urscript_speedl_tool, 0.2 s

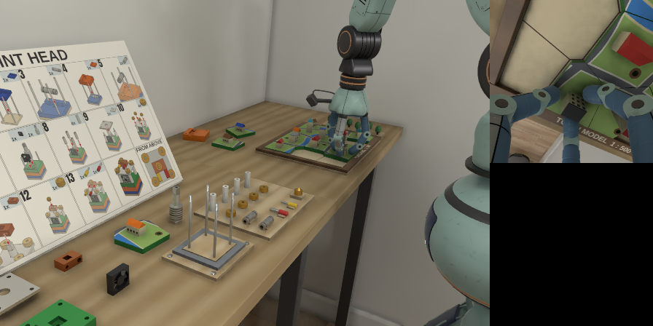R 262 350 1042, 0 100 1, 48 0 88, 28, tips 0 -22 146, 19 11 147, -20 11 146. Base. Camera 380, 2 36 93, 100 -7 0

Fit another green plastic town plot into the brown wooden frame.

speedl(in_tool([0.000, 0.000, 0.000, 0.00, 0.00, 0.00]), a=5)
rq_move(198)
set_thumb([0.000, 0.000, 0.000])
set_index([0.000, 0.000, 0.000])
set_middle([0.000, 0.000, 0.000])
set_base([0.000, 0.000, 0.00])
